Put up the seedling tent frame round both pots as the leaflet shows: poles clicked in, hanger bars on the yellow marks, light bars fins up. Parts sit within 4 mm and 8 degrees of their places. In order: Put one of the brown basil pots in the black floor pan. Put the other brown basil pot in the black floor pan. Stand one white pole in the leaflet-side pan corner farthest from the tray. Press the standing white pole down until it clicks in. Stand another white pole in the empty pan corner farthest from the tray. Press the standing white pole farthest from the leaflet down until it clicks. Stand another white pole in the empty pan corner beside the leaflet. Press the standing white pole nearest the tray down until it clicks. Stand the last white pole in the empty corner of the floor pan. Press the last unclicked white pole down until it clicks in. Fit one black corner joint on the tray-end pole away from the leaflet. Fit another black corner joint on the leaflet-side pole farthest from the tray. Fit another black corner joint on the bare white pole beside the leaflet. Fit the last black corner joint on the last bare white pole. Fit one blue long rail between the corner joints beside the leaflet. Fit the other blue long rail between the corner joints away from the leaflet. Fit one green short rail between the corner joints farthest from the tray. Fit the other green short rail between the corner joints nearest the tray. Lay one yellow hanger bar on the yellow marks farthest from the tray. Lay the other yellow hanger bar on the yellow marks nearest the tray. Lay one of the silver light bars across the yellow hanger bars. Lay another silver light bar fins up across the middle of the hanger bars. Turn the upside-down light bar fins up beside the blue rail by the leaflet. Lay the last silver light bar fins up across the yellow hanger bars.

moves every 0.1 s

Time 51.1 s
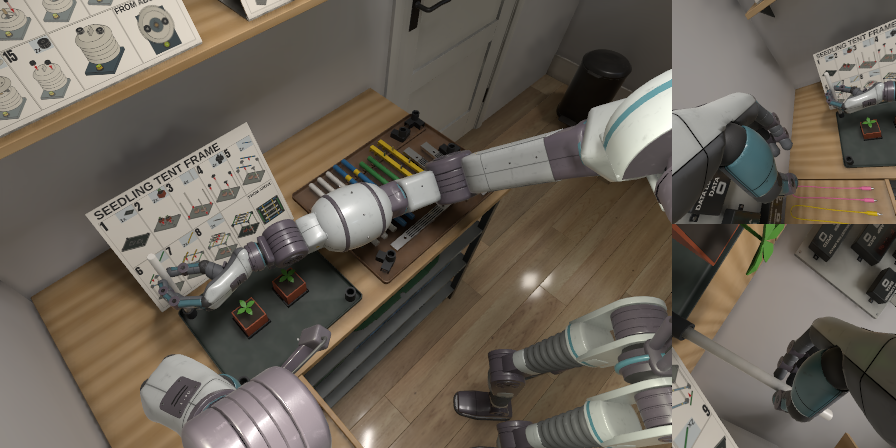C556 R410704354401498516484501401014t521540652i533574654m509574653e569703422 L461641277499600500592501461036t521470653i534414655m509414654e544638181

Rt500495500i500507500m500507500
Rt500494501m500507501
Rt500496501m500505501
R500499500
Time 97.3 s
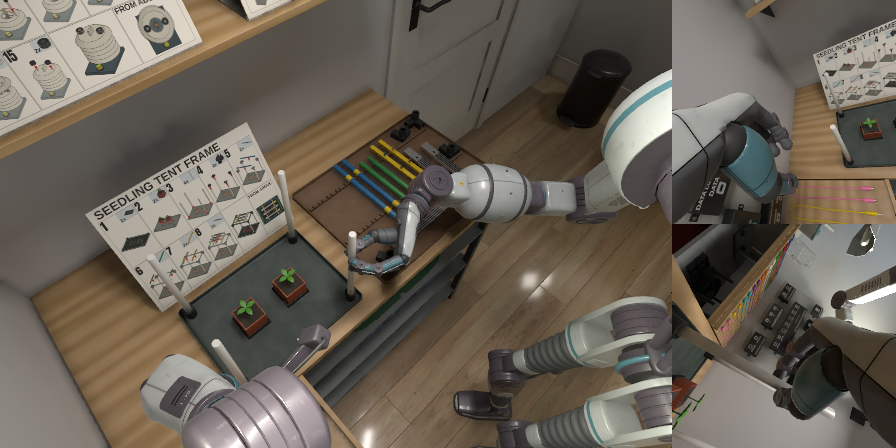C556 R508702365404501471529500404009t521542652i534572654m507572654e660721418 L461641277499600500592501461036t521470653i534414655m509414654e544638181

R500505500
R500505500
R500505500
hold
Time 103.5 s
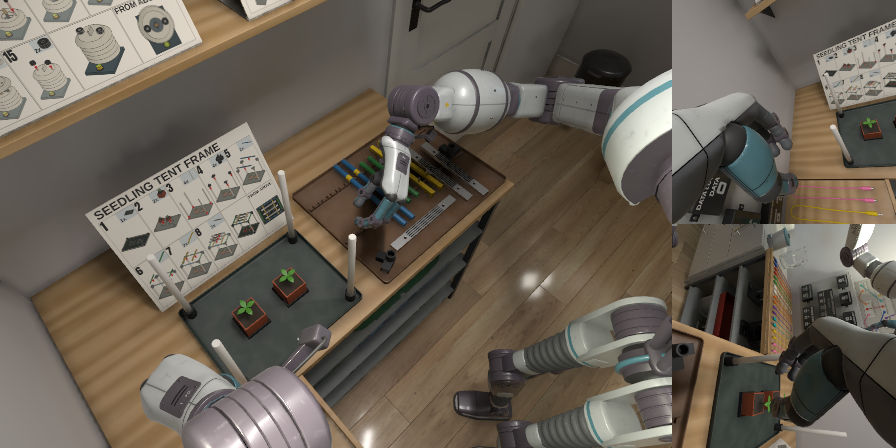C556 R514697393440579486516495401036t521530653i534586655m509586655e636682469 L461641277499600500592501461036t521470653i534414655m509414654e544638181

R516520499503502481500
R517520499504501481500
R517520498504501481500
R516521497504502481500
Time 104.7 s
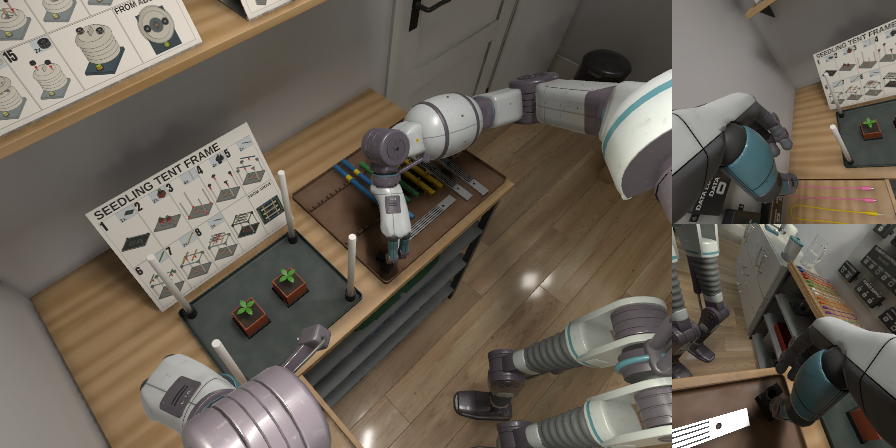C556 R532728391500600500507500400036t521530653i534586655m509586655e623682469 L461641277499600500592501461036t521470653i534414655m509414654e544638181

hold
hold
R500500500
R500501500
R500504500
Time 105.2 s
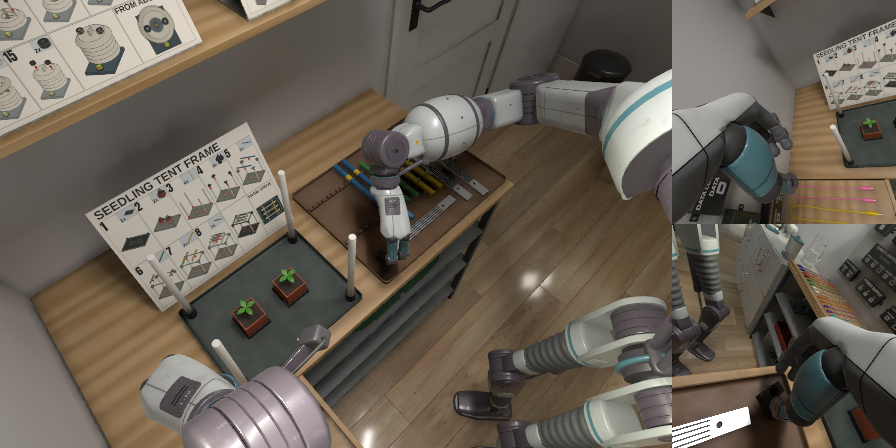C556 R532729391500600501507501400036t521530653i534586655m509586655e623682469 L461641277499600500592501461036t521470653i534414655m509414654e544638181

R500509500
R500517500499501500500
R500523499
R500521499
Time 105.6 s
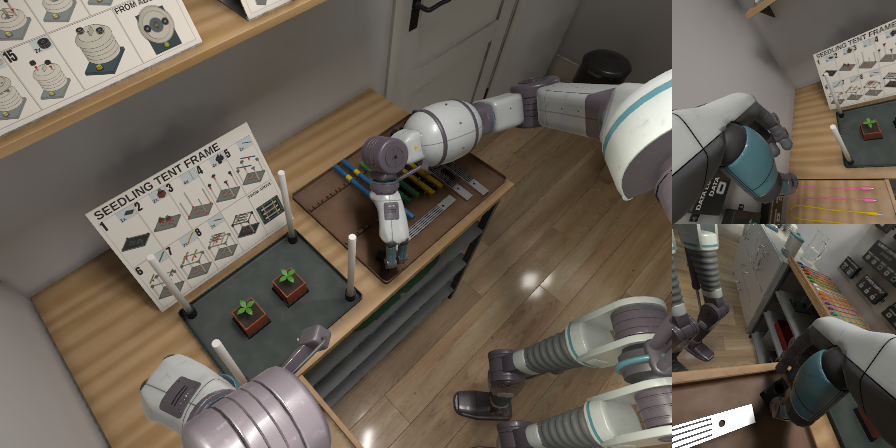C556 R532736391500600500507500400036t521530653i534586655m509586655e625684467 L461641277499600500592501461036t521470653i534414655m509414654e544638181

R500515500
R500507500
hold
hold
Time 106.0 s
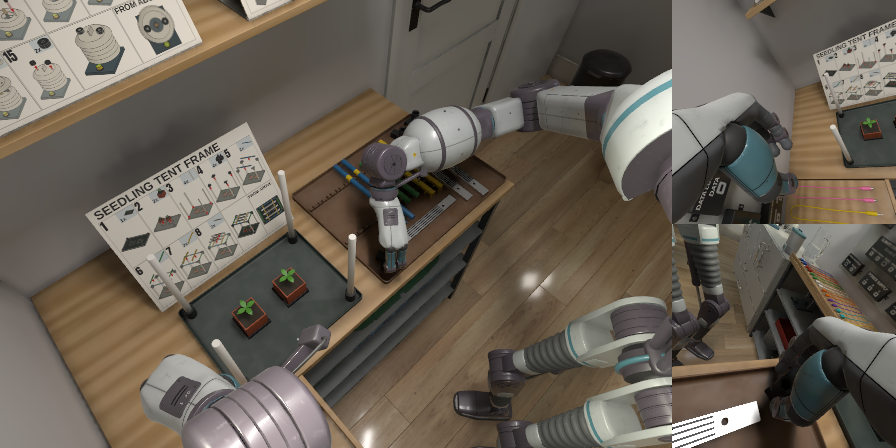C556 R532740390500600500507500400036t521530653i534586655m509586655e625686466 L461641277499600500592501461036t521470653i534414655m509414654e544638181

Rt500501500i500498500m500498500
Rt500504500i500494500m500495500
Rt500508500i500491500m500492500
Rt500510500i500489500m500490500
Rt500510500i500494500m500489500
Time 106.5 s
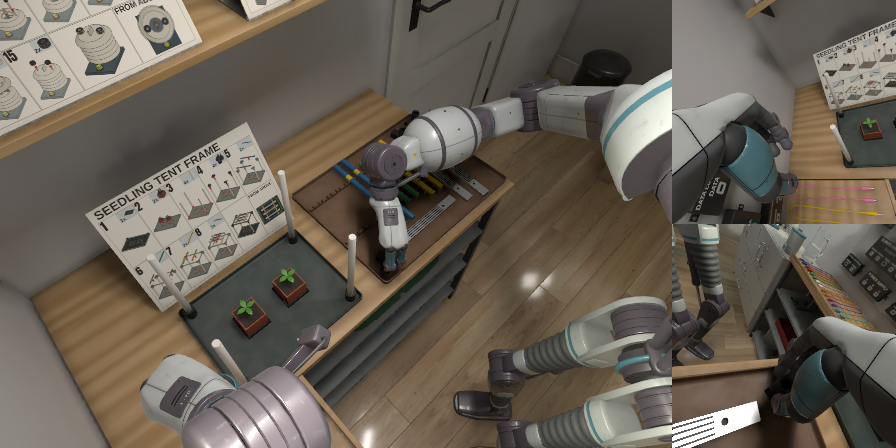C556 R532740390500600500507500400021t521537653i534578655m509579655e625686467 L461641277499600500592501461036t521470653i534414655m509414654e544638181

Rt500505500i500494500m500494500
Rt501503499i499496499m500498499
Rt502517494i498489496m499493495
Rt503526490i497486495m499489494
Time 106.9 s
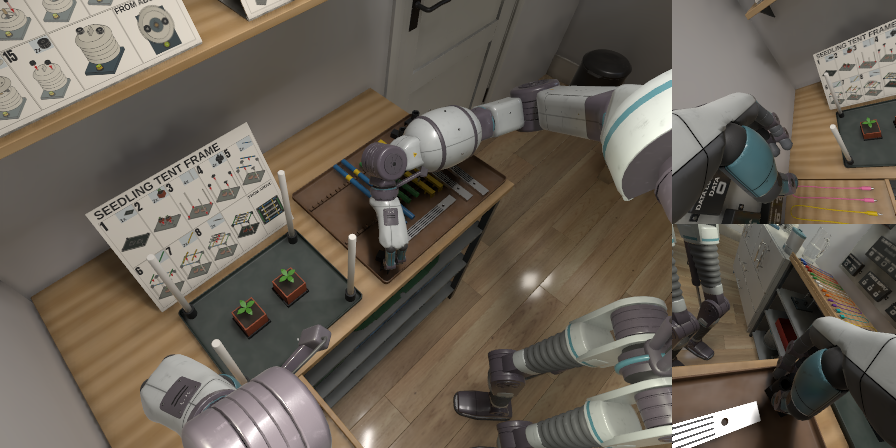C556 R532739390500600500507500400016t521538654i534575655m509575655e625686467 L461641277499600500592501461036t521470653i534414655m509414654e544638181

Rt503526490
Rt503526491i497486495m499488495
Rt502526491i497484495m499487495
Ri497484494
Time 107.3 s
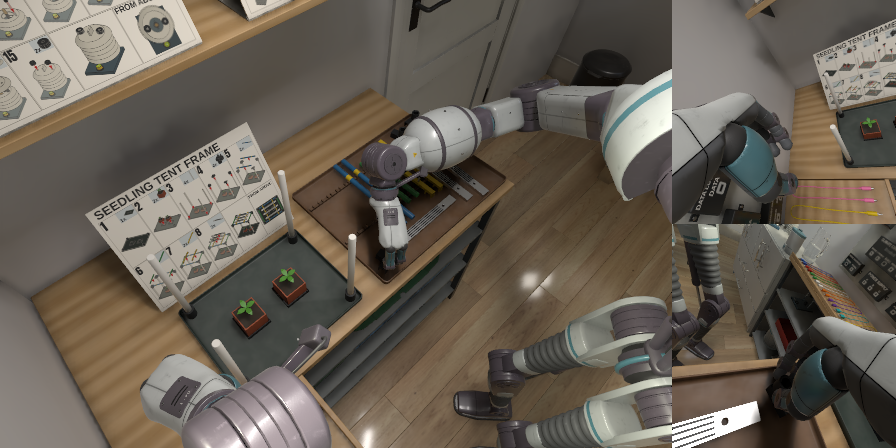C556 R532740390500600500507500400012t522541652i534574655m508574654e625686467 L461641277499600500592501461036t521470653i534414655m509414654e544638181

Rt502528490i498483494m500487494 Lt500502501i500498500m500498501
R500495501t502528489m500487494 L498501505
R500489501t502529489 L496503511501501501500t500502500i500498500
R500482500t502530488m499486493 L497506522502504505500m500499500
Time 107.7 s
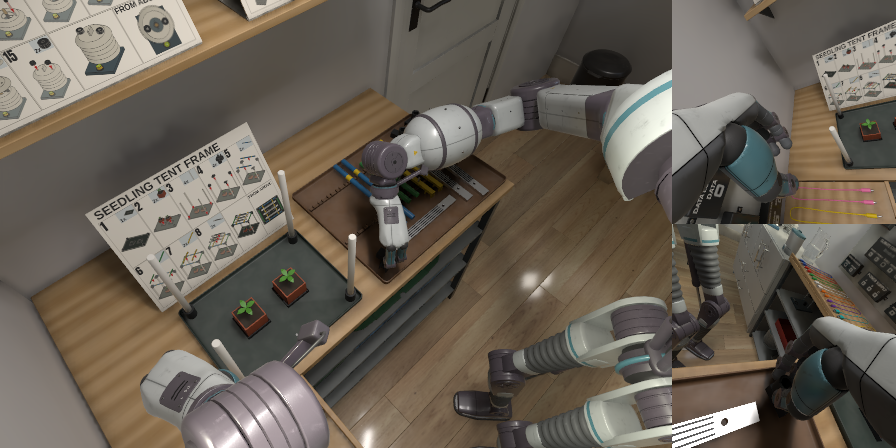C556 R532738391500600500507500400012t522541653i535573655m509573654e625685467 L460642278499600501592501460039t521472654i534412655m509412655e543638182

R500478500i496484494 L501508529503506508500
R500473499499500499500 L507508531505508511500
R501470499498501498500e495494504 L511507527506510513500
R502465498495503495500e495495503 L514507523506511514500
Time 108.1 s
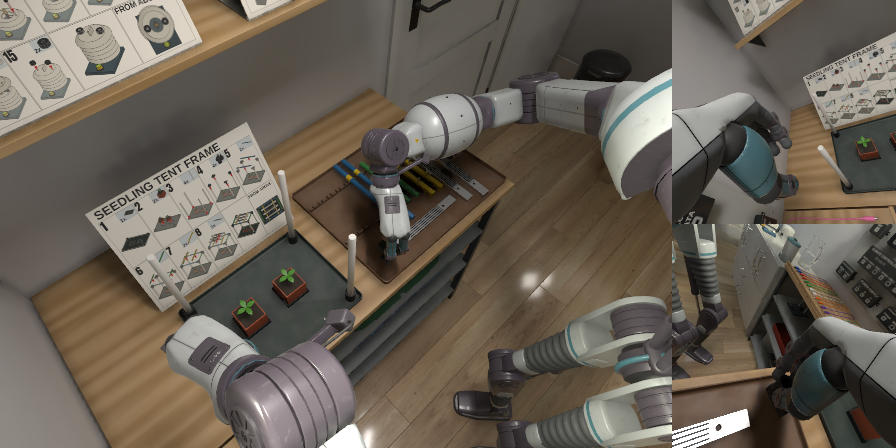C556 R532726390501600499506498400011t522542652i535573655m508573654e623681469 L461645291485599507585517451040t521472653i534412655m509411655e544644183

R503462497491504491500t502531487i496483493m500485493 L516507521507511514500
R502464497488505489500t502533486m500484492 L516506520507511514500
R502470496487506488500 L517506519507511514500
R502472496487506487500t502532487 L518506519507511514500
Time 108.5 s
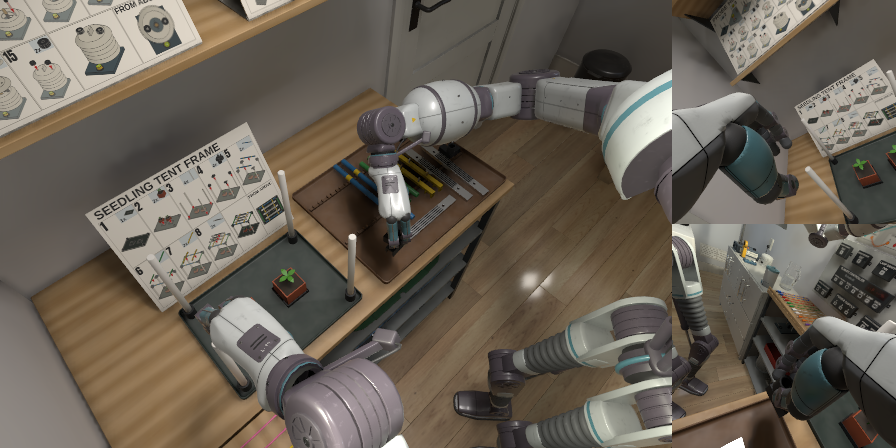C556 R534711388514598483497483401011t522542652i535572655m508574654e622680470 L467647300467592520571538440040t521472653i534412655m509411655e551652179

R502472495487506488500 L519506518506511514500
R501472495487507488500e500506496 L520506518506511514500e520514490
R500473495487507488500t501531488m499485493 L520506518507511514500
R498473495487506488500 L520506517507511514500
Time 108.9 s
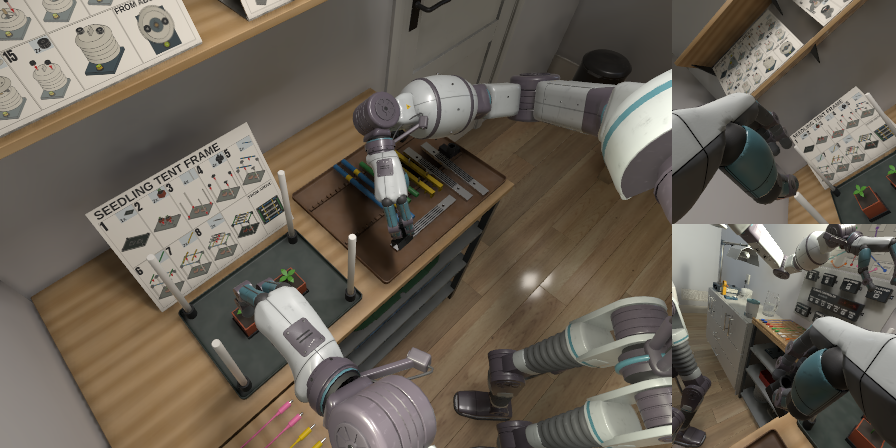C556 R535700386526590466486469406011t522542652i535572655m508574654e622681469 L474648308455583532554554435040t521472653i534412655m509411655e559658175

R495473495487506487500t501530488i496484494 L519506516507511513500
R492473496486506487500 L519506516506511513500
R490474497486506488500 L519507517506511514500
R488475499487506488500e496511492 L519506517506511514500
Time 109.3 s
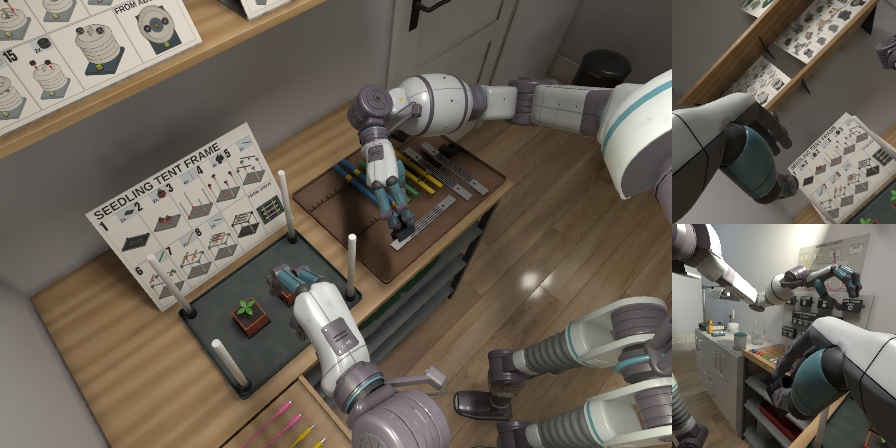C556 R533687383538575445470454417011t521542652i535572655m508574654e621684468 L483650316445568548528570434040t521472653i534412655m509411655e566665173

R486476500487506488500 L520506517507511514500
R483477500487507488500t501529488m500486493 L519506516507511514500
R481479501487507488500 L519507517506511513500
R480480502487506488500 L518505517506511513500
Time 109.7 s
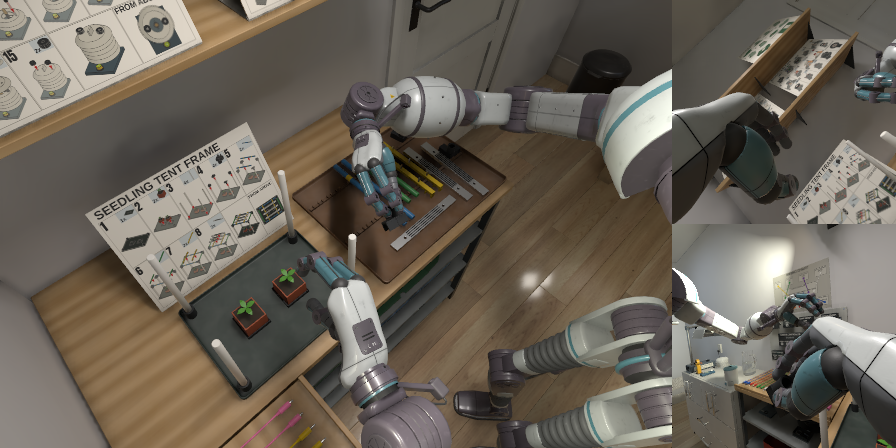C556 R527676383543556429454446430011t521542652i535572655m508574654e618687464 L491652324441551563502579438040t521472653i534412655m509411655e570668173

R478482503487506488500 L518505518506511513500
R477483504487506488500e493513488 L517506518506511514500
R477484504487507488500 L516506518506511514500
R476485504487507488500 L516505519506511514500
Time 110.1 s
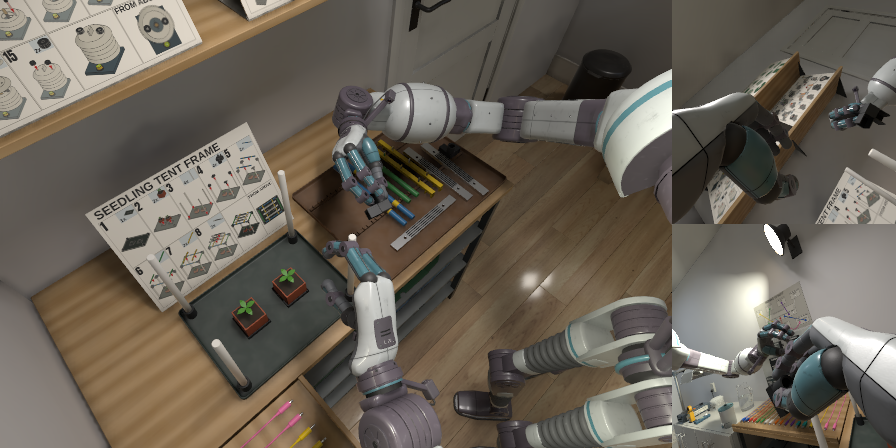C556 R517667384544533417438444445011t521542652i535572655m508574654e614692460 L499653332443533576476582447040t521472653i534412655m509411655e568668174

R476486504487506489500 L515505520506511513500
R475487504487506489500e494502497 L514505521506511513500
R473486503487507488500e494491506 L512505522506511513500
R471485499490506490500e489487508 L511504524505511514500
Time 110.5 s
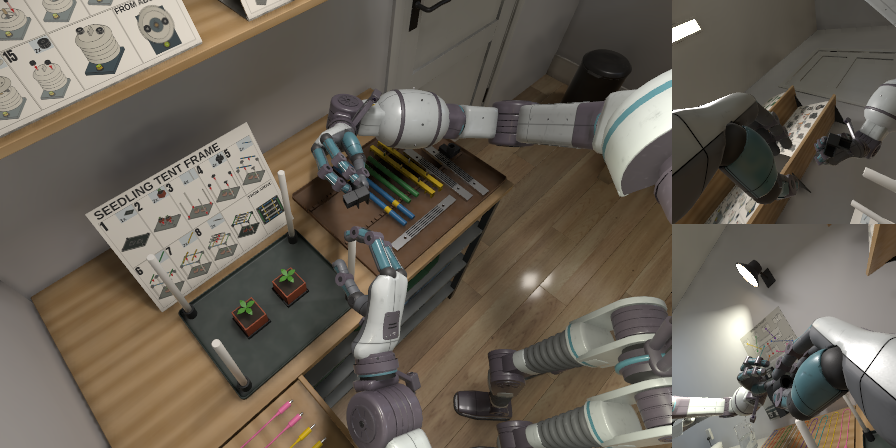C556 R506660385541510409425446461011t521542652i535572655m508574654e611692459 L505654341451515586453579460040t521472653i534412655m509411655e561668179

R472485493492505493500e484489505 L509504528505511514500
R482490488495503496500e489492504 L503504533505510511500
R496496487e498493505 L498503536504508508500
R503499491i495483493m500485493 L496501531502504505500
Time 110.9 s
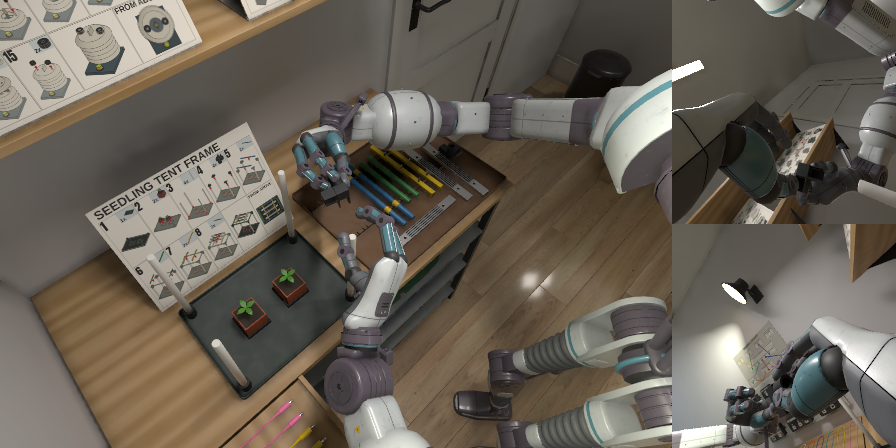C556 R498655381537500407420449468011t521542652i535572655m508574654e606689461 L507655354462500593436572473040t521472653i534412655m509411655e549671192

L496500521500501502500
L498500509
hold
Rt502531488m500484493
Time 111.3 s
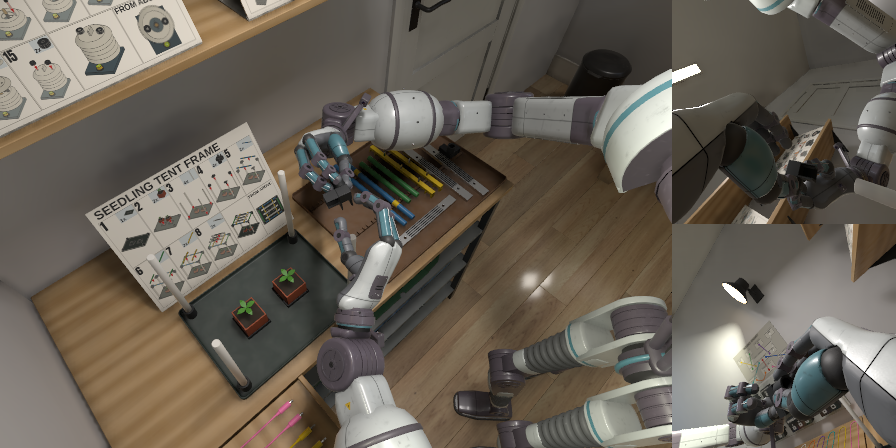C556 R499655380537500407420449468011t521542652i534573655m508574654e607688461 L506655360463500593434570474040t521472653i534412655m509411655e546672197

hold
hold
L499500502501500499500
L498500504501500498500
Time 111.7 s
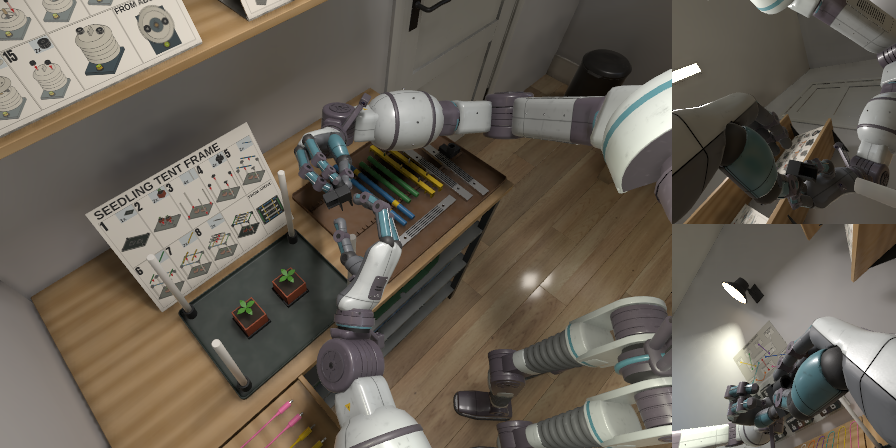C556 R499655380537500407420449468011t521542652i534573655m508574655e607688461 L506655360463500593434571474040t521472653i534412655m509411655e546673197

Rt502530488m500485492 L497501507503499495500
L496501510504499493500
L494502516504499494500
L492499519503499496500
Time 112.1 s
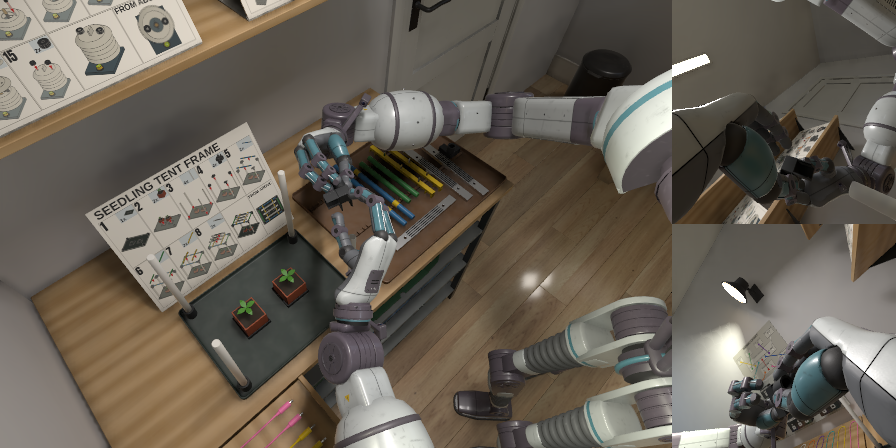C556 R499655380537500407420449468012t521541652i534573655m509574654e607688461 L504655364462498593440577477040t521472653i534412655m509411655e546678202

L493500517
L495500512
R500500500 L497500506
hold
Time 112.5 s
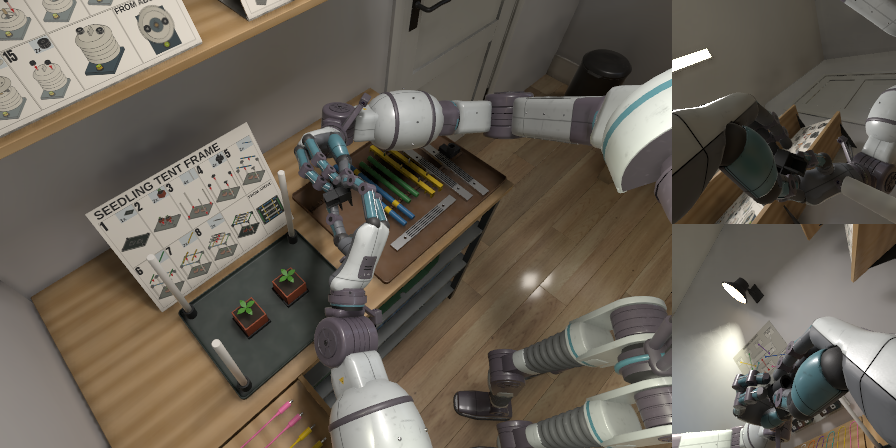C556 R499655380537500407420449468012t521541652i534573655m509574654e607688461 L502656370462498592442578478040t521472653i534412655m509411655e544681208

hold
Lt500499500i500502500m500502500
Lt500495500i500506500m500505500
Lt500492500i500509500m500509500
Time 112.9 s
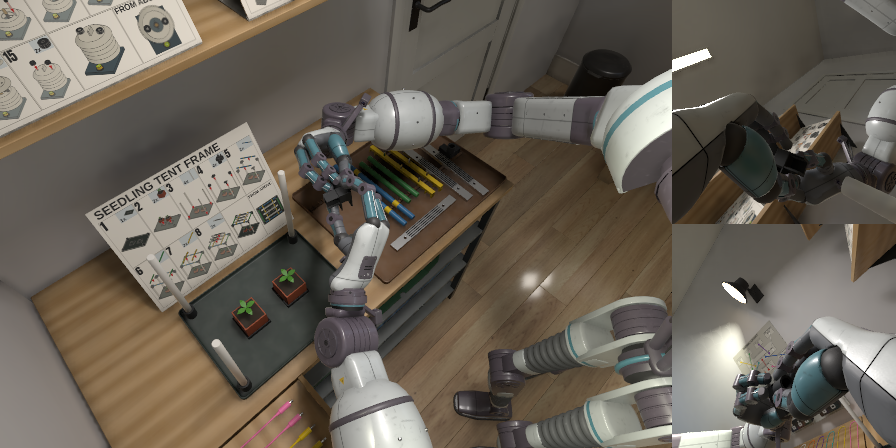C556 R499655380537500407420449468012t521541652i534573655m509574654e607688461 L502655370462498592442578478035t521470653i534415655m509414655e544681208

Lt500489500i500511500m500511500
Lt500490500i500506500m500506500
Lt501496499i500503499m500504498
Lt502482495i498509497m500510495
Lt504469488i497516494m499517492
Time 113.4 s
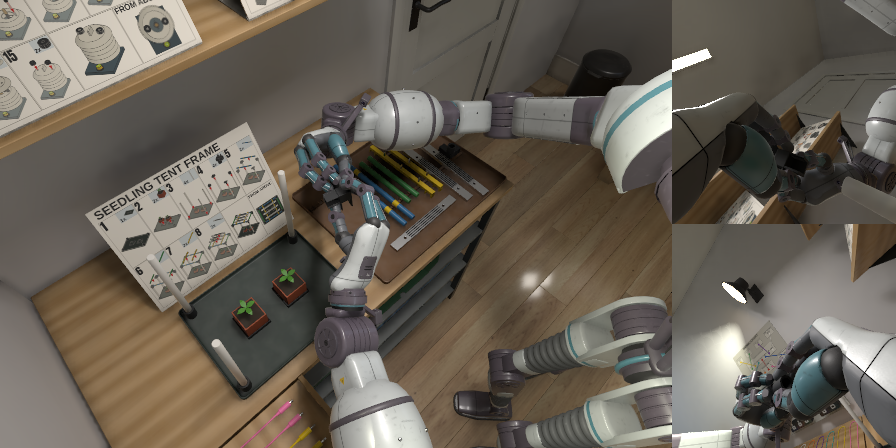C556 R499655380537500407420449468012t521541652i534573655m509574654e607688461 L502655370462498592442578478026t521466653i534421655m509418655e544681208

Lt504464485i497518493m499520490
Lt504466486
Lt504465487i497521493m499522491
Lt504466487m498522491
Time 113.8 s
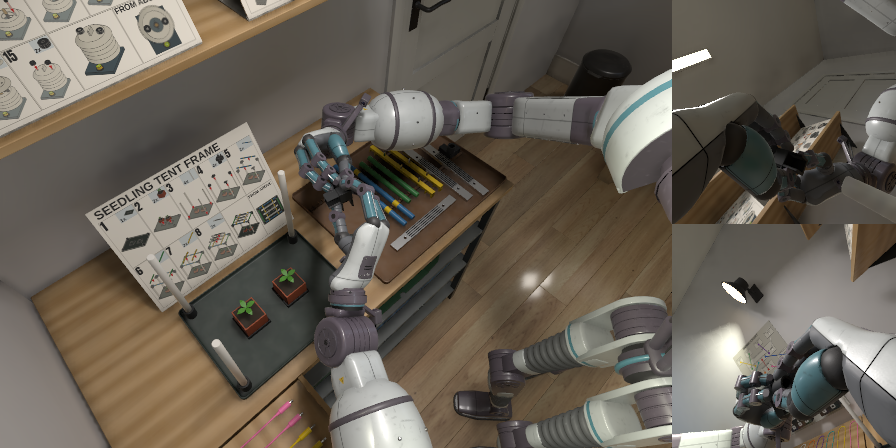C556 R499655380537500407420449468012t521541652i533573655m510574654e607688461 L502655370462498592442578478023t521463652i534422654m510418655e544681208

hold
Rt501525491i498486495m499487494 Lm498522490
Rt500510497i499494498m500495498 Li497519493
Rt500499500i500499500m500501500 Lt505465487
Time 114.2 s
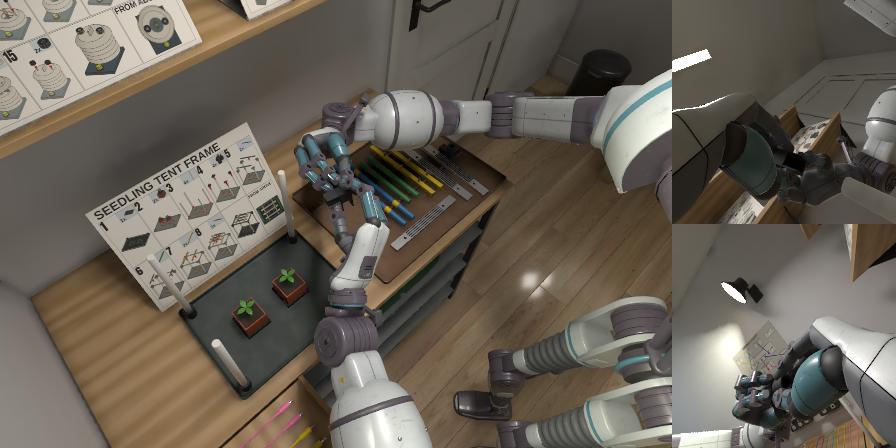C556 R499655380537500407420449468012t521541653i534573655m510575655e607688461 L502655370462498592442578478022t520463652i534423655m508418656e544681208

Ri499501500
hold
Rt500500499i500502500m500501500
Rt500498500i500503500m500502500 Lt505466487
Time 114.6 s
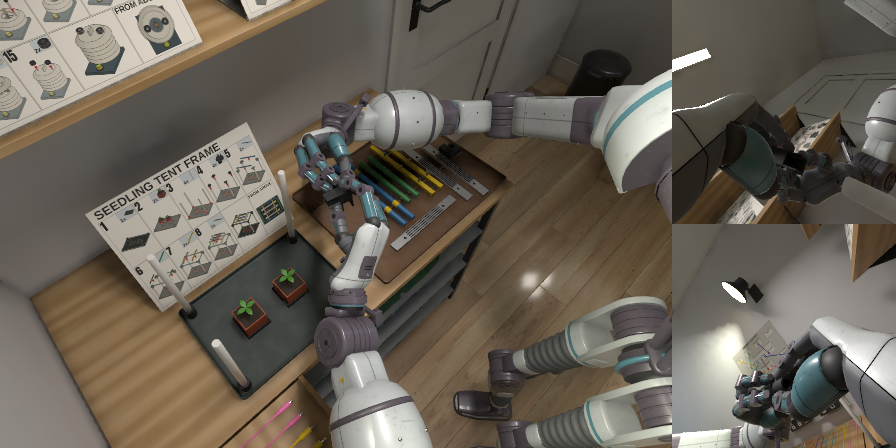C556 R499655380537500407420449468017t521538653i533574655m510577655e607688461 L502655370462498592442578478021t521462652i535423655m508419655e544681208

Rt500494500i501509500m500506499
Rt501493500i501510500m500507499
Rt501496501i501509500m500505500 Li496519493
Rt501500500i500502500m500501500 L501500499t504470489i496517494m500516493
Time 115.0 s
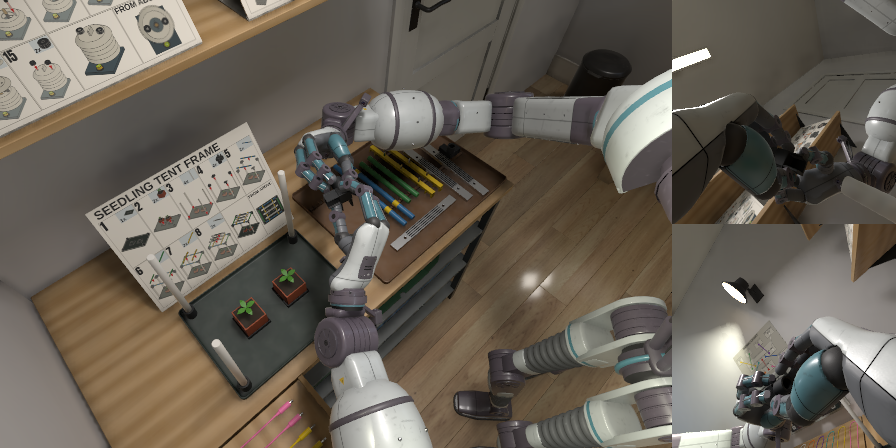C556 R499655380537500407420449468031t521532653i534585654m510583654e607688461 L502656370462498592442578478021t521463652i535423655m508421654e544681208

R498500505i500499500 L502500495t504476492i497514495m500513494
R495500511t500499500i499500500m500501500 L504499490
R493500518t500496500i500502500m500503500 L503496486
R492500522501500500500i500503500 L500493484499501500500
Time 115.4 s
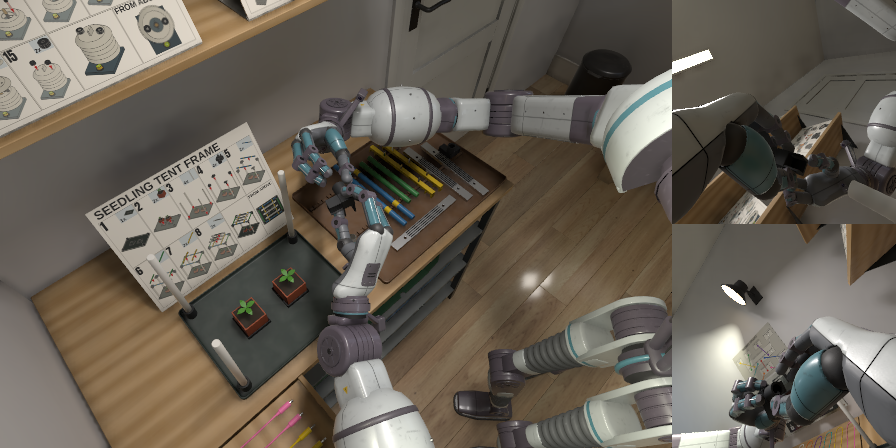C556 R497655385537500407420449468033t521531653i533585654m510585654e606687462 L503655365462498592442578478021t522464653i535423655m508421654e546680205

R489500531502501500500 L492487491494504502500
R488501539503502499500 L485481499489507503500e471454494
R491504548507504499500 L482479504486509504500t503471490i497516494m500514494e466446500
R496507553512505499500 L483484505485510504500t504467488i496518493m500516493e468444503
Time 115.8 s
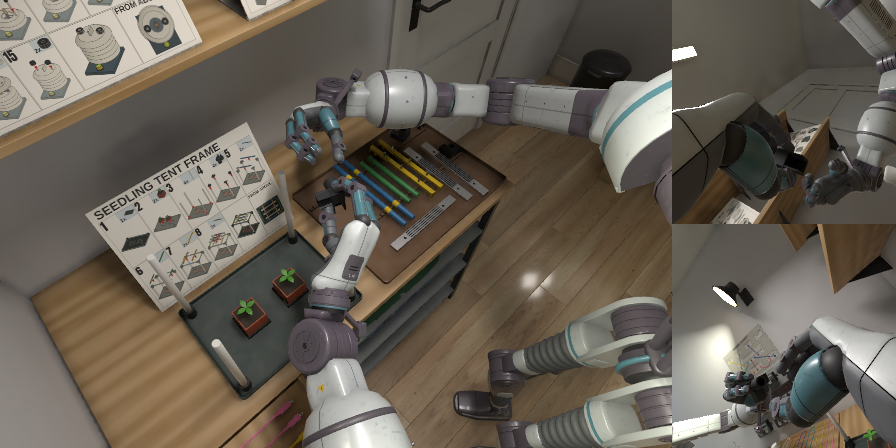C556 R493657403533507406418452468036t521529653i534586654m510586654e606682466 L498648365471511595436572472021t521464653i535423654m508421654e537664201

R504505552515507499500 L485482505484510505500t503471490i496516494m500514494e469437505
R511509547517508498500 L486483505484510504500t504468488i496517494m499516493e471433509
R518513543517508498500 L487484504484510504500t505464486i496519493m499518492
R521512541517508498500e536458525 L486484505484510504500
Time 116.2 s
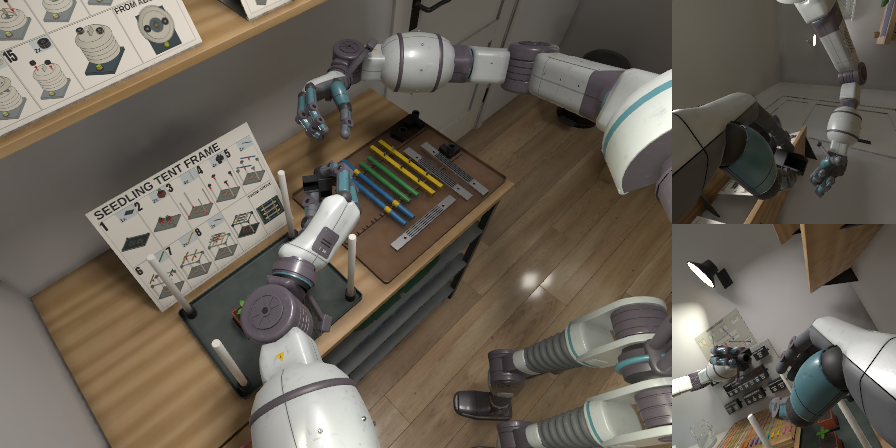C556 R497662422523528407413462468036t521529653i534586654m510586654e616665478 L492642367483530594427560468021t521463653i534423654m508421654e525638205

R521514533515507498500 L487488505486508504500
R519512526513505498500 L490489505488507503500m500517493
R518511522511505499500e525453516 L491489503490506503500
R517510518510504499500e522454513 L492490503491506503500
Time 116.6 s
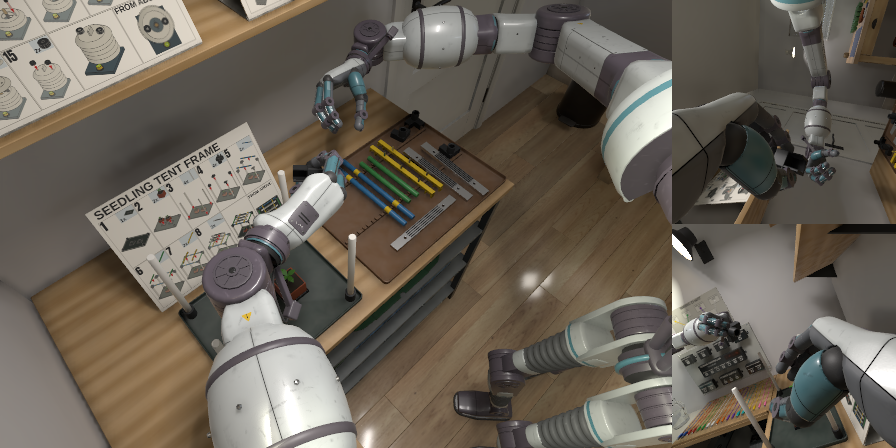C556 R505668434516544412410470469036t521529653i534586654m510586654e629648485 L488638368491545589421551466021t521463653i534423654m508421654e519619212

R515509514509503499500e518468508 L493493503492505502500t504468489i497518494m500515494
R513508512508503499500e517486503 L494494504493504502500t503472491i497516495m500513495
R512509512507503499500e518499500 L493495503493503502500t503475492i498514495m500512495
R513507514507503499500e520509497 L494493504493504502500t503473491i497516495m500513495
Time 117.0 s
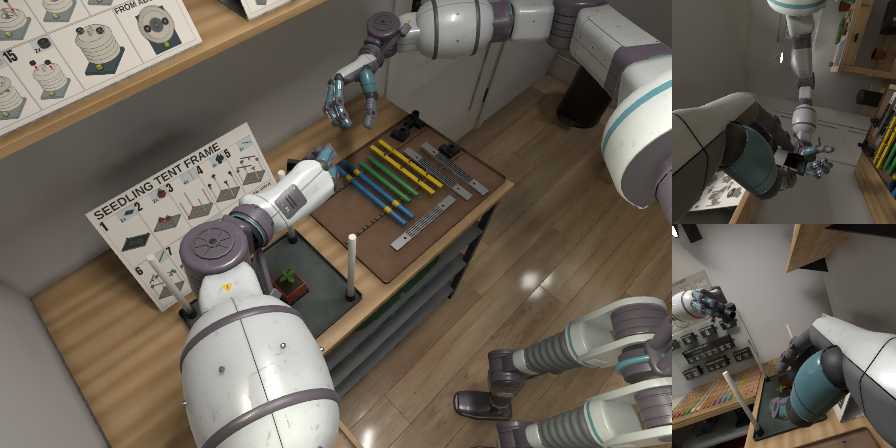C556 R510672439512554416408475470036t521529653i534586654m510586654e637640487 L486636369495553584418545466021t521464653i534423655m508421654e516609218

R519512519511505499500e528525492 L495496504490506503500
R526517526515507499500e538534487 L497499506487508504500t503475492i497514495m500512495
R531521531516508498500e541526487 L502505505485509504500t503471490i497516494m500514494
R531521531517508498500e538514489 L508510502484510504500t504468488i497518493m500516493
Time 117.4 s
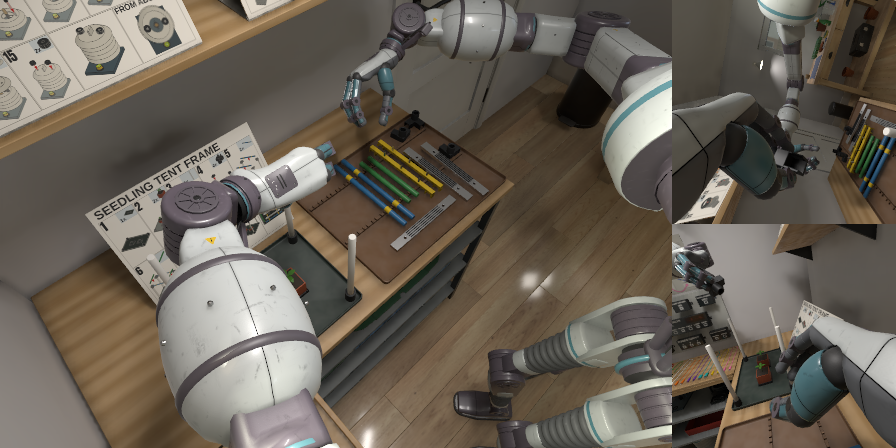C556 R521680451505569428405483476036t521529653i534586654m510586654e651651483 L486638371501568574412535469021t521464653i534423655m509421654e514598228

R529522530517508498500e535513488 L510513499484510505500t504464486i496520492m499518492
R527522529517508498500e533513487 L510512498484510505500
R526523530517507498500e530510488 L510512499484509504500i496519493
R525524530518507498500 L511513500484509504500
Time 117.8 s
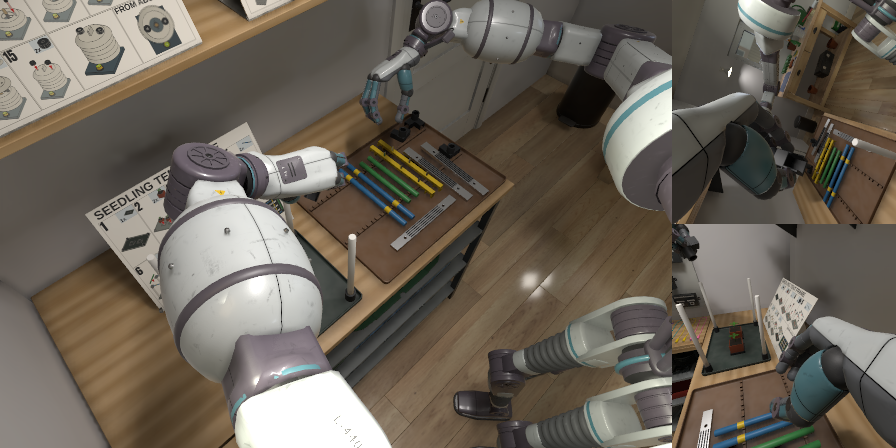C556 R533690464500585447402490484036t521529653i534586654m510586654e666656478 L490644369505583556406523475021t521463653i534423655m508422654e513587239

R523524531518508498500 L511514500484510505500
R521523532517508498500 L512511500484510505500
R521525532517508498500 L512513499484510504500
R519527532517508498500 L512513499484510504500
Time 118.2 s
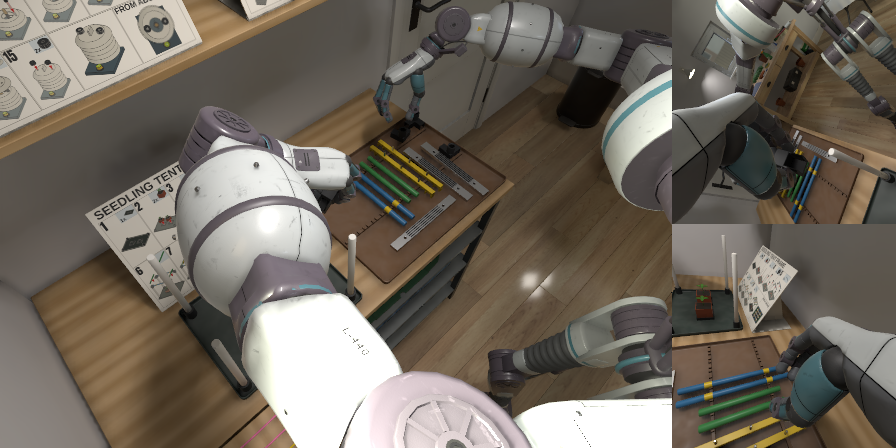C556 R542701479498595470400496495036t521529653i534586654m510586654e677657473 L495650368506593535402512486021t521463653i534423655m508422654e513579251

R517527533518508498500 L511513500484510505500
R515528534518507498500 L512513500484509505500e505481536
R513531536516507498500 L513515500484509505500
R510534536513506498500 L513515499485510505500
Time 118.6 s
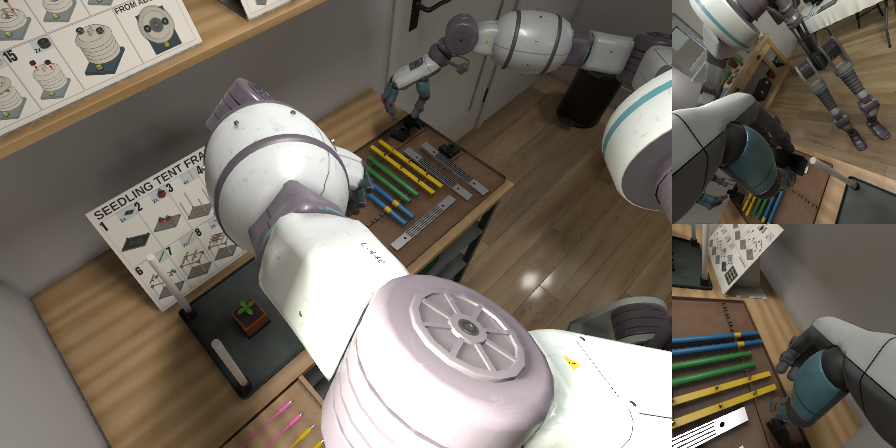C556 R548714495499600493400499505036t521529653i534586654m510586654e683656470 L500656367502599513400503497021t521463653i534423655m508422654e514573266

R507536531509504499500 L515520498487509504500
R504535523506502500500e497503500 L516523497489506503500
R502529512503501500500 L511523497493503501500t504466487m500516493
R500520503 L504517498t503473491i497515495m501513495
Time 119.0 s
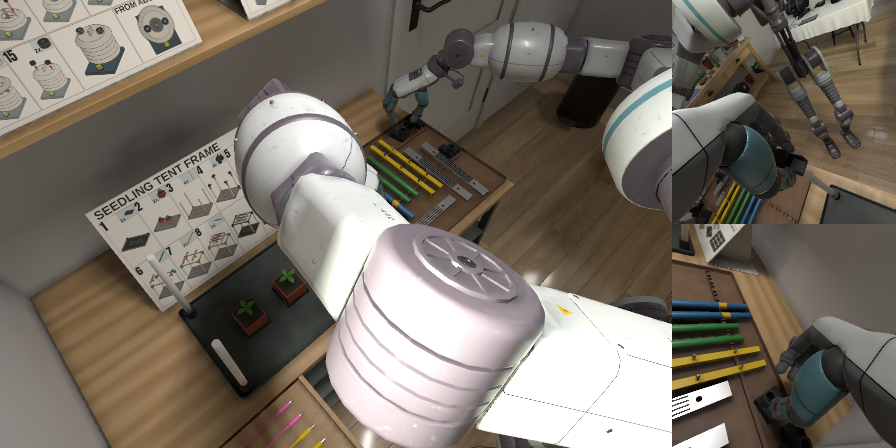C556 R550727504499600499400500508036t521529653i534586654m510586654e683657470 L505665365500600500400500505021t521463653i534423655m508422654e515572275

R500511499 L500510499m501512495
R499503499 Lt503475492i497514495
L500500500m500512495
hold
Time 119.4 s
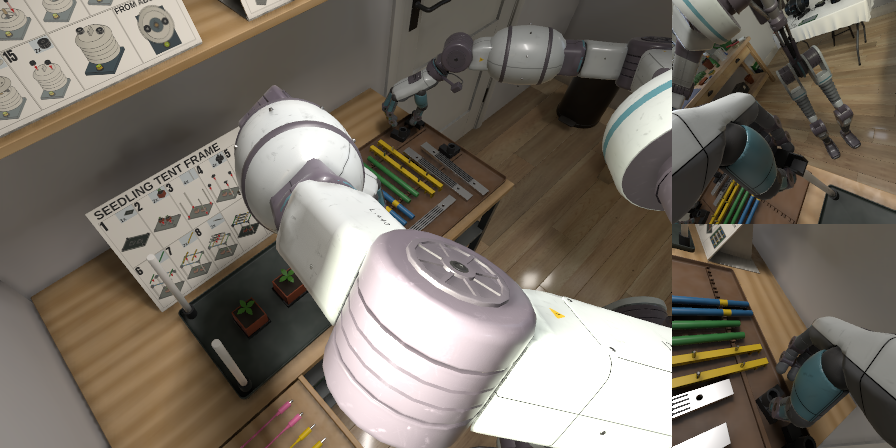C556 R550728504499600500400499508036t521529653i534586654m510586654e683658470 L505667365500600500400500505021t521464653i534423655m509421655e515573275

hold
hold
L499501499501500500500
L499502498
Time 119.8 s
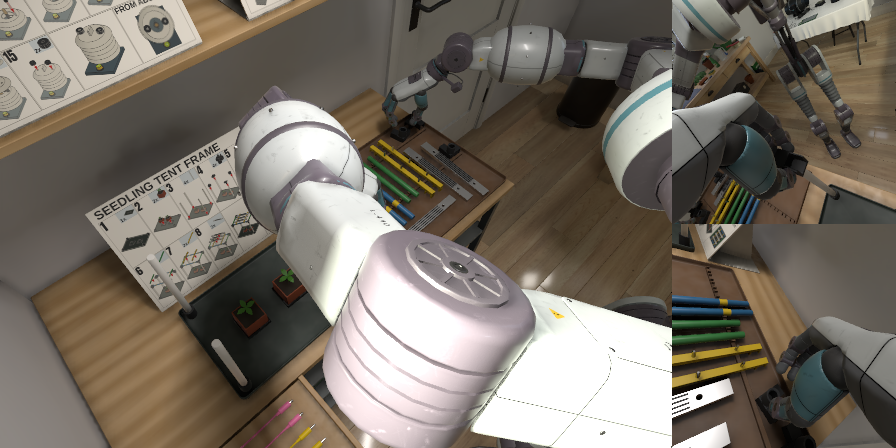C556 R550729504499600500400499508036t521529653i534586654m510586654e683658470 L505667365500600501400500505021t521464653i534423655m509421655e515573275

L500503498502500499500
L500504500
L500505500
L500505500
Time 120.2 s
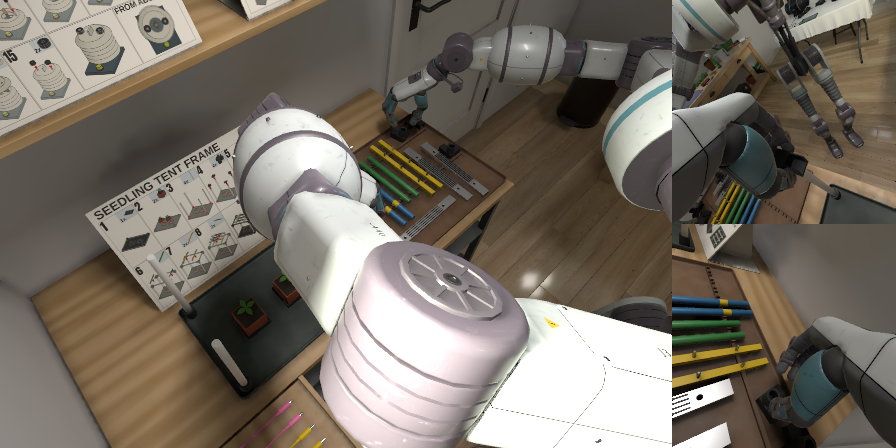C556 R550728504499600500400499508036t521529653i534586654m510586654e683658470 L505669365501600502400501505021t521464653i534423655m509421655e514575274

L500505500
L500505500
L500506500t503472491m499514494
L500507500t504469489i497516494m499515493
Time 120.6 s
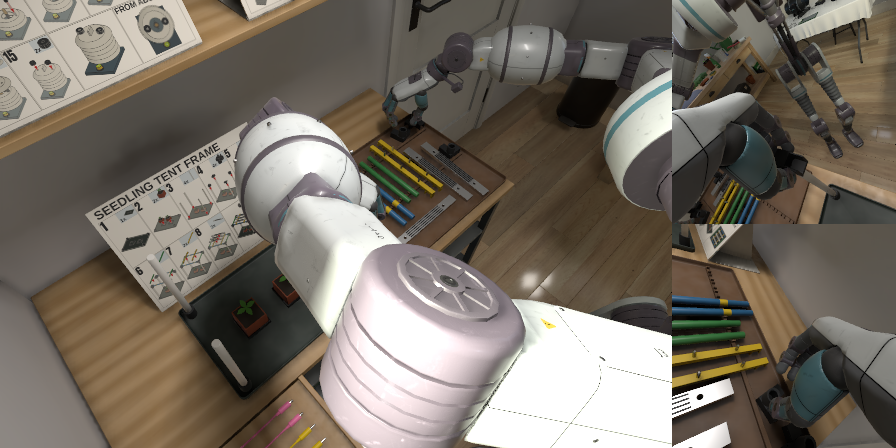C556 R550728504499600500400499508036t521529653i534586654m510586654e683658470 L505671364501600502400501505021t521464653i534423655m508421654e514576274

L499506501t503474492i498513496m500513495
L499506501
L500506501t503473491i497514496m500513495
L500506500t504469489i496516494m499515493
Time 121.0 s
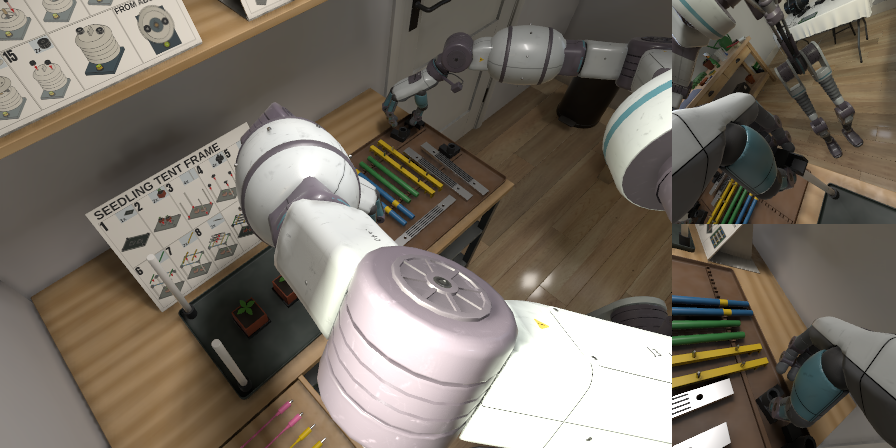C556 R550728504499600500400499508036t521529653i534586654m510586654e683658470 L505674365501600502400501505021t521464653i535423655m509421655e513578275

L500506500t503474491i497513495m499513494
L500506500t503475492
L500505501
Li497513496
